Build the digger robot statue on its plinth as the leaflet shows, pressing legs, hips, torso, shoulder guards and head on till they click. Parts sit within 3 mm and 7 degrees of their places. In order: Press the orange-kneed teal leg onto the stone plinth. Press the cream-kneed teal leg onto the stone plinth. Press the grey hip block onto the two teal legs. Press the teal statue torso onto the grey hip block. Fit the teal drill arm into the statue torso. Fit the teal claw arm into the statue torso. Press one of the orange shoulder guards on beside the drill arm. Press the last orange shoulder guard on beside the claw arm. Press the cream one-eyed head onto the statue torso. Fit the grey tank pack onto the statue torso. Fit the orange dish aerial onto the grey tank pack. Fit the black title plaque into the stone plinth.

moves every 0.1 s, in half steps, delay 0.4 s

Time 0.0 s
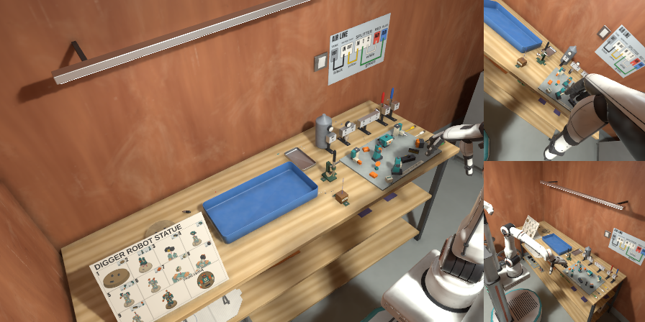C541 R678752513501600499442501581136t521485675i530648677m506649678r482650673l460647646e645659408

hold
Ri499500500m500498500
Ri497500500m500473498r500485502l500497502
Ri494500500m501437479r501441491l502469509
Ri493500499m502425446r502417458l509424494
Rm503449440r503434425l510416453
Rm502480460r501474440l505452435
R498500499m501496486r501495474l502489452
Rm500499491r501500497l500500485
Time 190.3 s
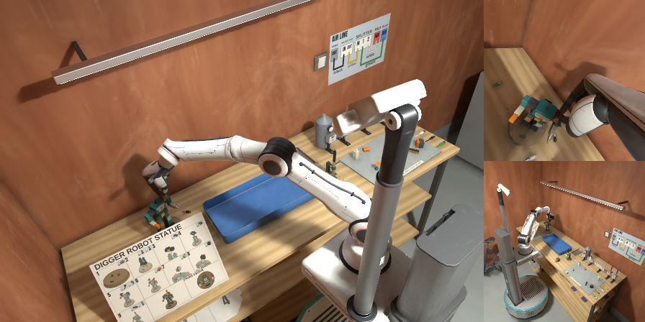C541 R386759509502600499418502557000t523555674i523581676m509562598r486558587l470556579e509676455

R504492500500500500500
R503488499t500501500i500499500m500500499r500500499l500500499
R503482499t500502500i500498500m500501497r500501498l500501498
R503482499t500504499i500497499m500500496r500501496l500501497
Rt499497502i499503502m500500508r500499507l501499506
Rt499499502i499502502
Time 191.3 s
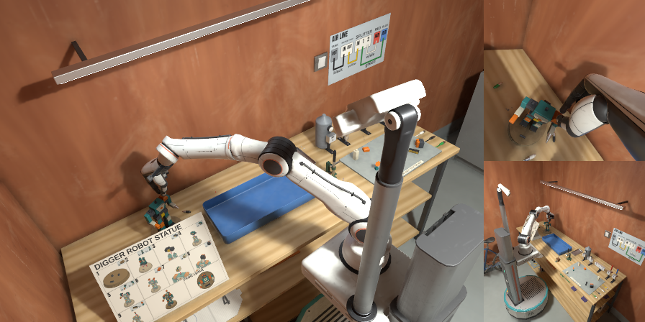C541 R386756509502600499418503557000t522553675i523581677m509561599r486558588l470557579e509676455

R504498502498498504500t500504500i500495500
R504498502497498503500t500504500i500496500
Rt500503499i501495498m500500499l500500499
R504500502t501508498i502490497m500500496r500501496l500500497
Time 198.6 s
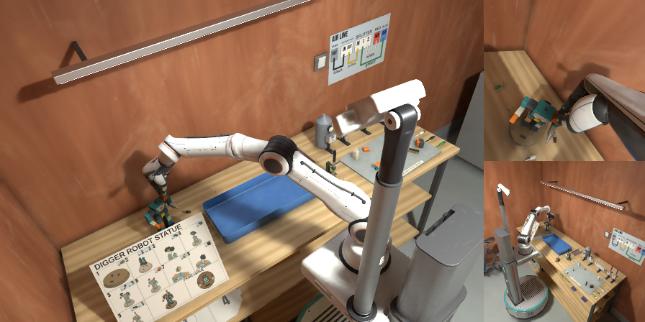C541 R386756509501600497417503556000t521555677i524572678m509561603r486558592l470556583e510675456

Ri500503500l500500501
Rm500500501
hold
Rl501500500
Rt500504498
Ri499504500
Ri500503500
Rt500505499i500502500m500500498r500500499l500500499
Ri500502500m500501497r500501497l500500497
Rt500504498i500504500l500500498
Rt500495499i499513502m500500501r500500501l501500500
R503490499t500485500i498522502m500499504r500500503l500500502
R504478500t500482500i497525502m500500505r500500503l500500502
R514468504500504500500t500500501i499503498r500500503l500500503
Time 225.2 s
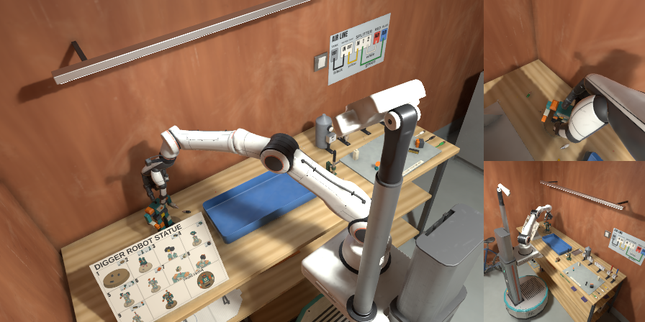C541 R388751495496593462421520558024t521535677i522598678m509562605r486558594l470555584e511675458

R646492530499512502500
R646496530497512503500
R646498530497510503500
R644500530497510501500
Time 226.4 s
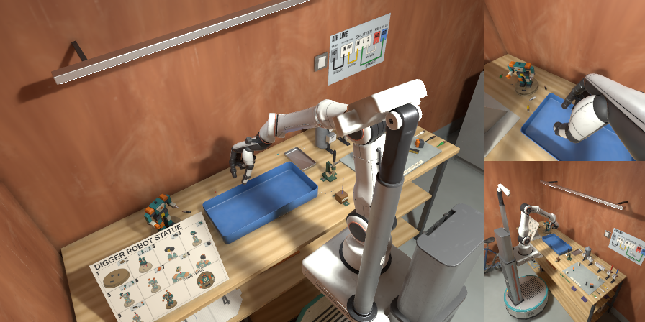C541 R474748512475590465437512576024t521535677i522598678m509562605r486558594l470555584e567639439

R641512531499510502500
R645514532497510501500
R643516531497510503500
R645518532498510504500
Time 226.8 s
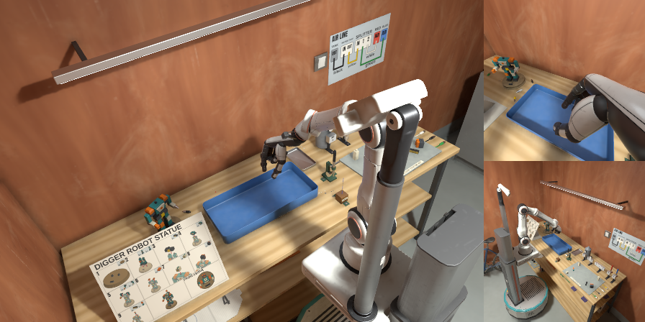C541 R505749518467589467443509582024t521535677i522598678m509562605r486558594l470555584e574637432

R643518531499510502500
R641520531499510502500
R641524531499510502500
R645526532499510502500
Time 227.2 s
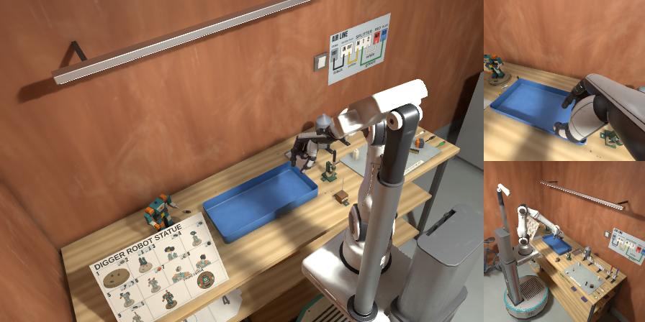C541 R536752525461587470450507587024t521535677i522598678m509562605r486558594l470555584e576637432

R643528531498510504500
R641532531500510504500
R640536530501510503500
R640540528499510502500
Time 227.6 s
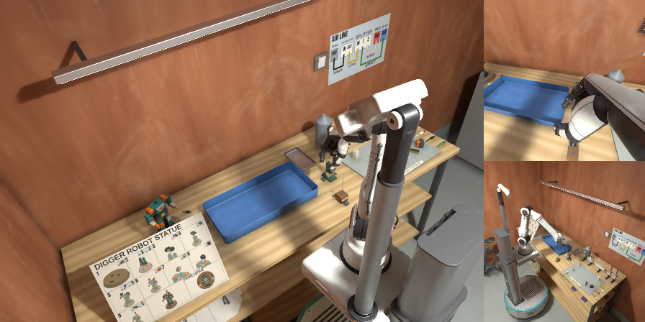C541 R566757531455585474458505591024t521535677i522598678m509562605r486558594l470555584e582639442

R638544529501510503500
R634550528501510503500
R630560526501510503500
R626570526501510503500
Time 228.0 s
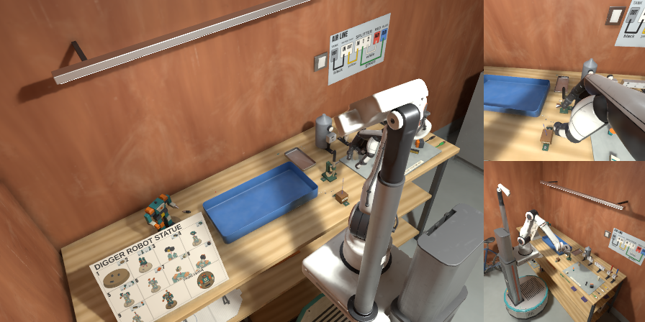C541 R596764538449584479466503594024t521535677i522598678m509562605r486558594l470555584e596645456

R608578523502510501500
R584582517502508501500
R556576511502506501500
R534568506503504499500
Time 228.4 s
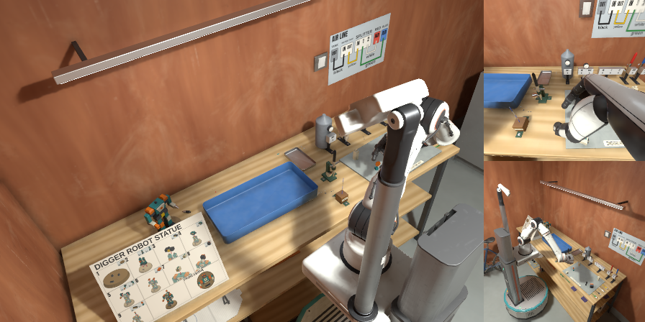C541 R625775544445582483473501596024t521535677i522598678m509562605r486558594l470555584e615657467

R515550505
R504532502
R500514500
R498504499
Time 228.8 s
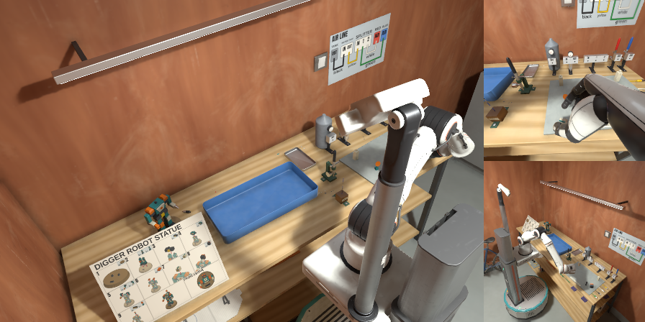C541 R642792547442580486477500597024t521535677i522598678m509562605r486558594l470555584e631674474

hold
hold
hold
hold
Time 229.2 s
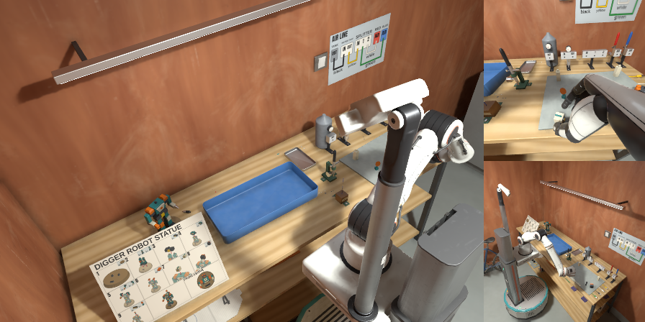C541 R643798548442581487478500598024t521535677i522598678m509562605r486558594l470555584e634679475

R496498500
R493500501
hold
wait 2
R493504497
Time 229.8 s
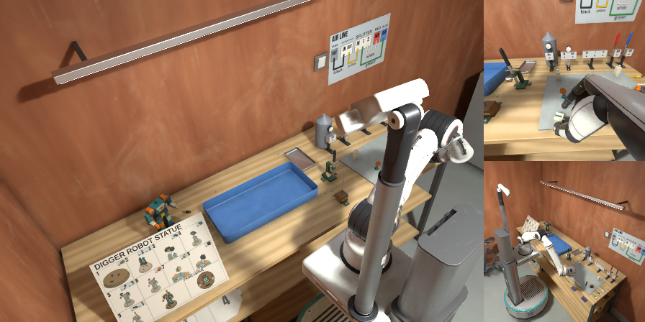C541 R643798548443581487478500598024t521535677i522598678m509562605r486558594l470555584e634679475

R486512496
R484518497
R490520498
R494518498
R498514499t500504500i500496500
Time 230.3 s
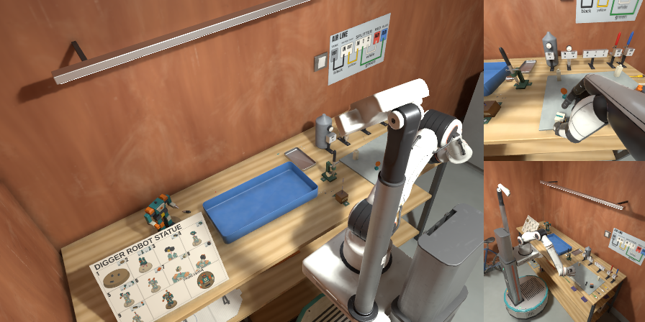C541 R641799548442581487478500598024t521535677i522598678m509562605r486558594l470555584e633679476

R498510499t500506500i500494500
R498506499i500494500
Rt500505500i500493500
Rt500505500i500493500
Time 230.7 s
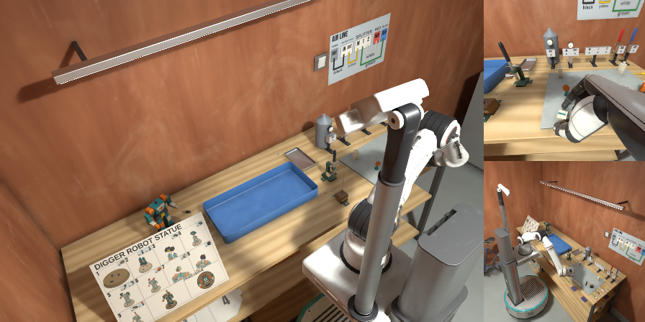C541 R640803548442581487478500598023t521535677i522598678m509562605r486558594l470555584e634680477

Ri500493500
Rt500505500i501493500
Rt500504499i501494498
R498500499500498500500t501513496i502487495m500500496r499500497l500500498
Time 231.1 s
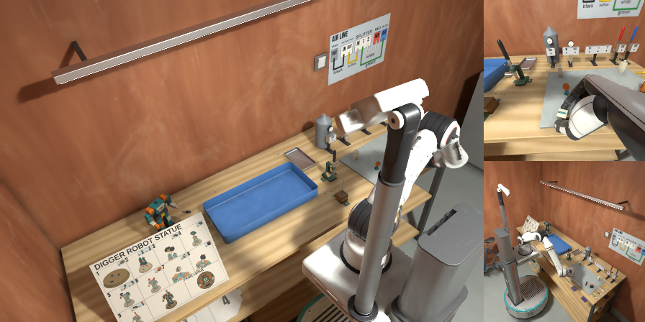C541 R640804548442581487478500598012t522542677i522589679m509562605r486558594l470555584e634681477

Rt502521493i503480492r499500496l501500496
Rt502524492i504479492m500500495r500500496l501501496
Rt502523493m500500495r500500496l501501496
Rt502522493r500500496l501501497
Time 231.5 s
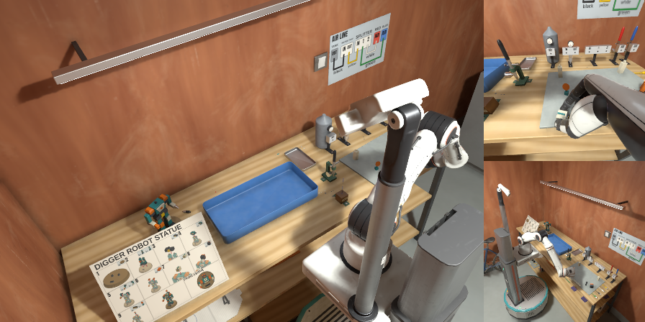C541 R640804548443581487478500598009t522544677i522585679m509562605r486558594l470555584e634681477

Rm500500496r500501496l500501497
Rm500500496r500501496l500501497
R499496497
R499484497m500500496r500501496l500501497
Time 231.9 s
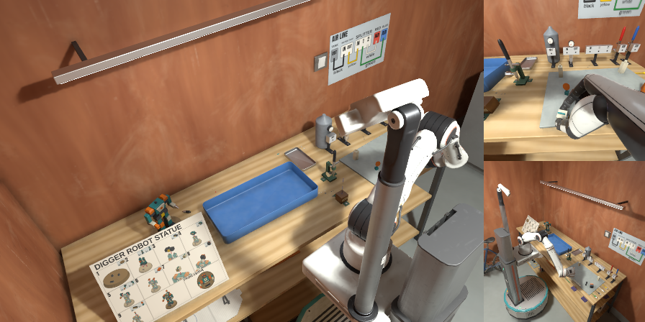C541 R639805548443581487477500597007t522545676i524584678m509562599r486557588l470557579e634682477

R498470499
R497450501m500501496r499501497l500501498
R494432504
R483414514500502500500t503522493i502479492m500501498r499502498l500501499
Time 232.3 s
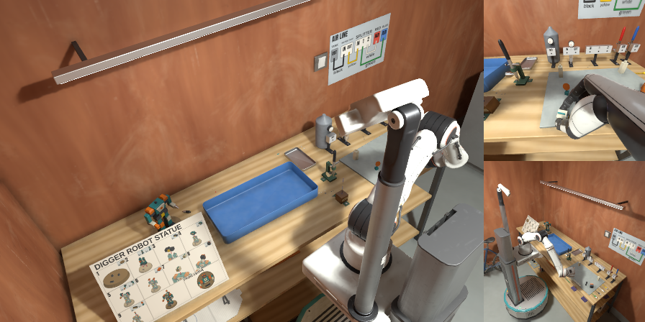C541 R640804547443581487477500597007t522545676i524584678m509563594r486558584l470558575e634682477

R468402528500504500500
R449402541498506499500
R435412550497508501500
R423422556499508502500
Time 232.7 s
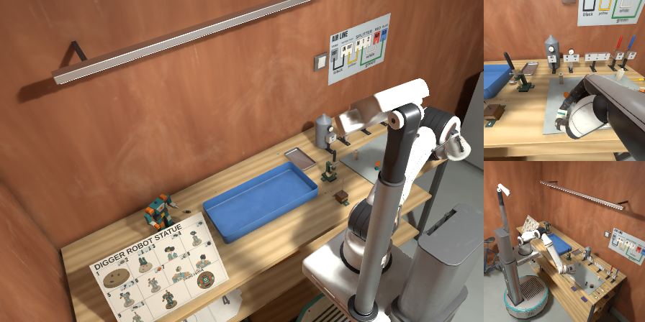C541 R639792548443581487478500597007t522545676i524584678m509564590r486559580l469559573e631675475

R415430559502508501500
R407438558502510501500
R400446555502510501500
R397454551502512501500
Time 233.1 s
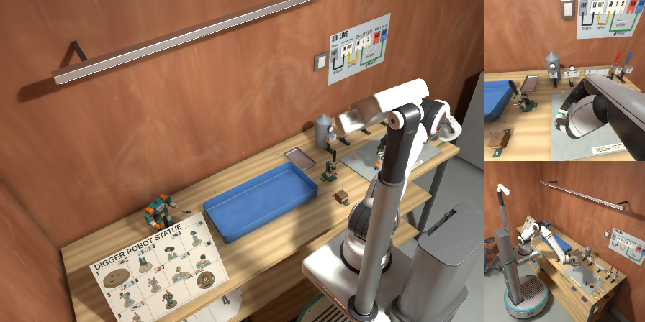C541 R627772558442581489483501599007t522545676i522584678m509564589r485560580l469560572e619663472

R393458550500512500500
R388462543502512501500
R385466540502512501500
R383470534502512501500
